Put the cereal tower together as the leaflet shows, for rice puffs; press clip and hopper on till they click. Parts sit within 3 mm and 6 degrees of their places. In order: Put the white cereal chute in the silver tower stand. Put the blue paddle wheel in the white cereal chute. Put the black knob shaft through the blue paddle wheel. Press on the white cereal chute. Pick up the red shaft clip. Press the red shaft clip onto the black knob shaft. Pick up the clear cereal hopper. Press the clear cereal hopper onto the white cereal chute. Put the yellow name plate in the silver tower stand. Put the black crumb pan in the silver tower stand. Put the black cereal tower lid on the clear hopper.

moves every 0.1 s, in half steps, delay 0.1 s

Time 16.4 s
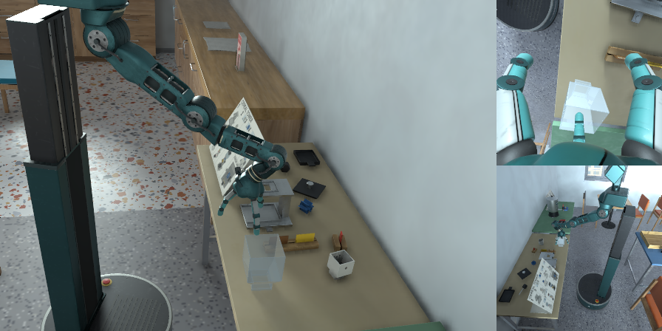C531 R514729559500600500599500489148t500416653i573542653m427542653e472646571

hold
B502500503
B508500512
B516500524
R504502503 B525501537
B532501548
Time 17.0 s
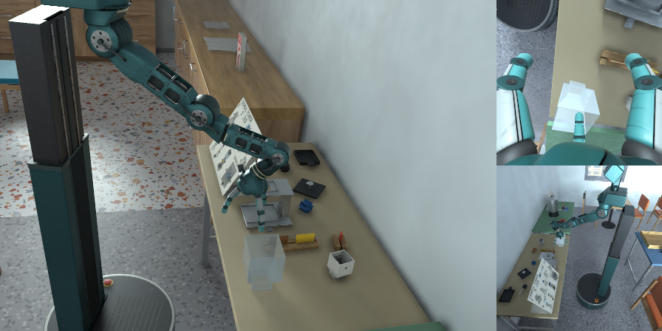C531 R519728565500600500600500494148t500416653i573542653m427542653e476646574

B539502558
R503502503 B544503566
B549503573
B552504576
R501500503 B554504579
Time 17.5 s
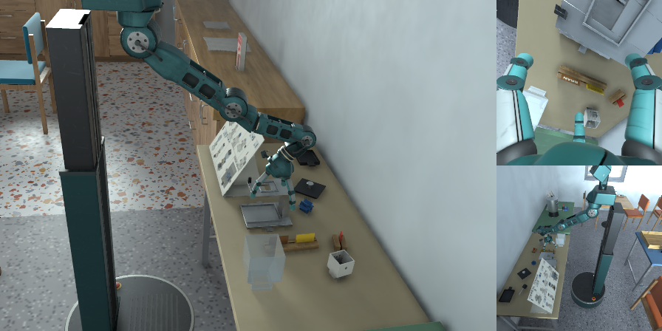C531 R544729597500600500599500517148t500416653i573542653m427542653e498646594

B555504581
B555504579
B553504577
B549503572
B544503565
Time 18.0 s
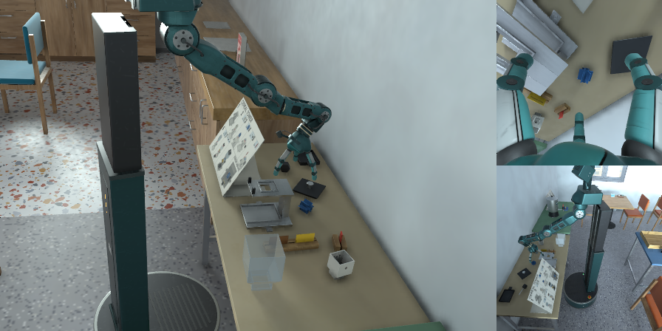C531 R563729644500600500590500544148t500416653i573542653m427542653e520646628

B539503558
R497498497 B533502548
B525501535
B517501524
R499498496 B509501513
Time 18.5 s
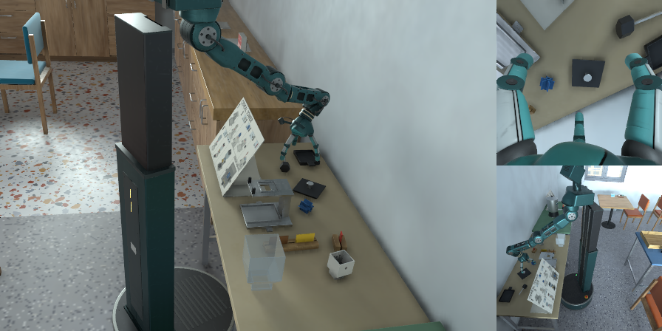C531 R568729675500600500580500560148t500416653i573542653m427542653e529646654

hold
R499496496
hold
hold
R501502502
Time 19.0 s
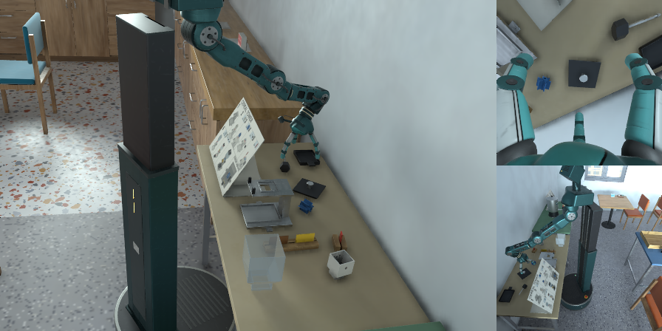C531 R568728677500600500580500560148t500416653i573542653m427542653e530646656

hold
hold
hold
R502500499 B500500500
R510502497507496499500t500506500i495497500m505497500
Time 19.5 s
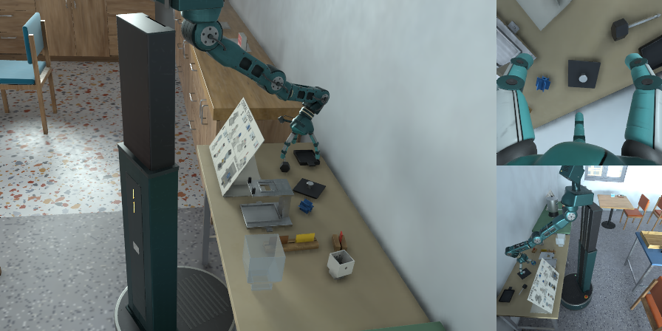C531 R568729677500600500580500561148t500416653i573542653m427542653e530646657

R522506492515490496500t500512500i490494500m510494500
R542512481526480491500t500511500i490494500m510494500
R563512469537470488500t500508500i491495500m509495500
R577512452544460482500t500506500i491495500m509495500
R584510438545454476500t500505500i491495500m509495500
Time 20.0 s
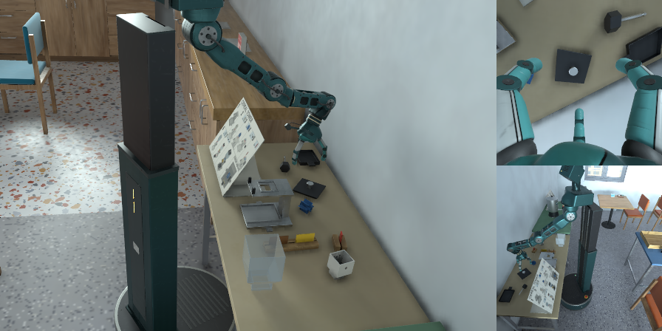C531 R579731673504597522568481571122t500430653i560535653m440535653e530650649

R577506424538450471500t500506500i491495500m509495500
R569500414530448470500t500507500i497498500m503498500
R556500407520448468500t500508500i496498500m504498500
R548498401513452466500t500503500i499500500m501500500
R537500397504454468500t500506500i486492499m514492499
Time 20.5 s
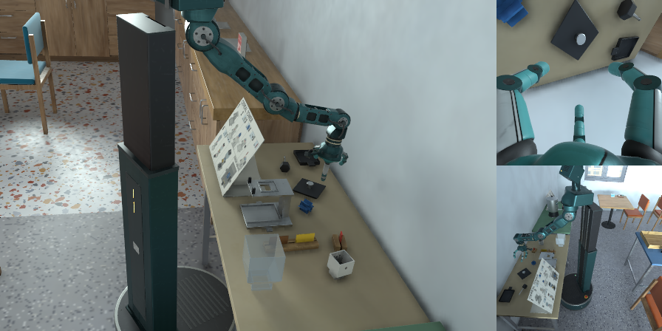C531 R597731653510585553522447582101t500441653i551529653m449529653e533654630

R530500395497456468500t500499500i499499500m501499500
R523500393491460471500t500503500i501501500m499501500
R515502392488462473500
R512500392484464474500
R506502391481466477500
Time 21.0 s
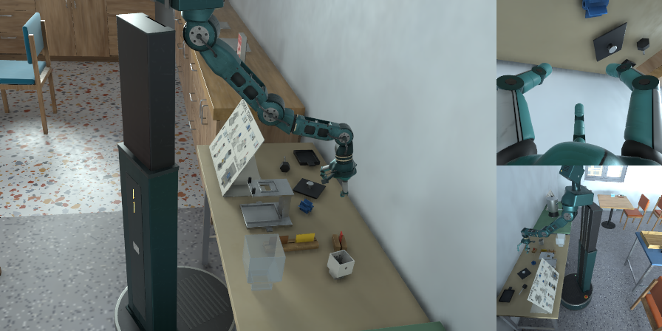C531 R604731625511584553476450583095t500444653i548528653m452528653e530658616

R502502392478470479500
R499500392476472481500
R497500393473474483500
R495500393472474485500
R492496393470476486500
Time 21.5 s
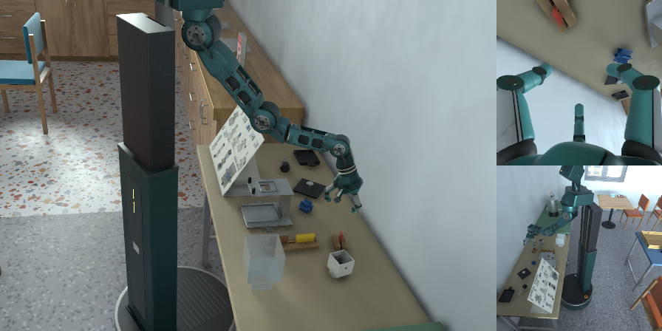C531 R604731596514591538447474581095t500444653i548528653m452528653e525661606

R487496394469478487500
R486494395468480490500
R483492395467482491500
R479488396465484492500
R477488400465484495500
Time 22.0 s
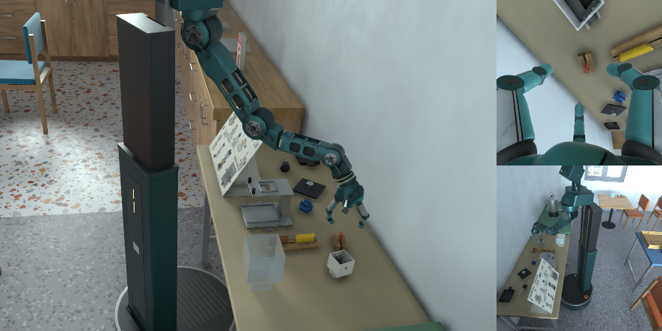C531 R601730567518597514431502572095t500444653i548528653m452528653e519663599

R479488408468486496500
R481488420472490497500
R484492443480494498500
R492494465487496500500
R496498485494498499500
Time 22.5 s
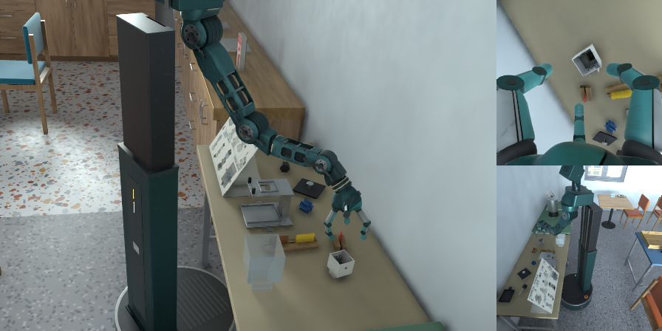C531 R596727547520598493425520563095t500444653i548528653m452528653e514665594

hold
hold
hold
hold
R500508500e500510500
R500524500e500526500
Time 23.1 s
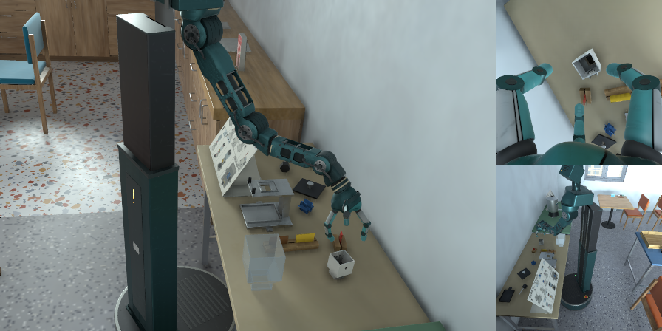C531 R596727545521597491424522562095t500444653i548528653m452528653e514666594

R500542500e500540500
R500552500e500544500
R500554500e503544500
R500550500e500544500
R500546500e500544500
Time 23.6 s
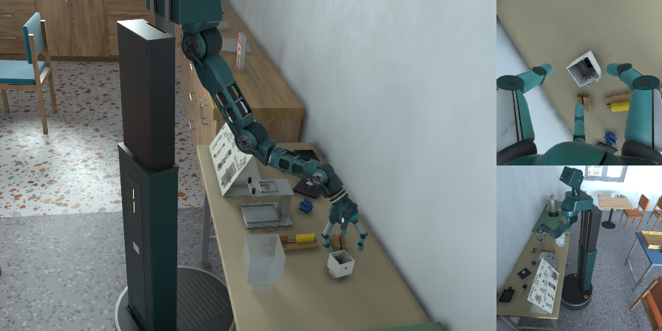C531 R596739545521597491424521562095t500444653i548528653m452528653e514675594

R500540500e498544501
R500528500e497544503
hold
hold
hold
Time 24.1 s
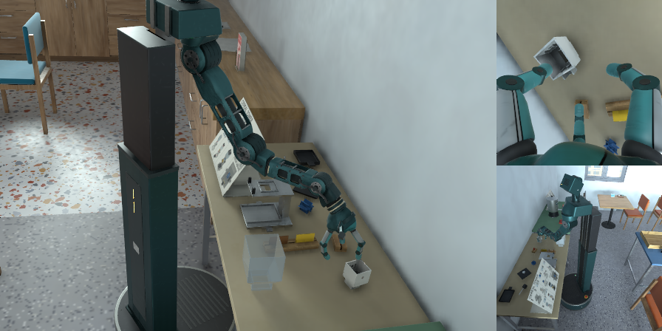C531 R596746545521597491424522562095t500444653i548528653m452528653e514685594

hold
hold
R504498507
R507494518498502501500
R515488534500504503500
R521484547499504506500
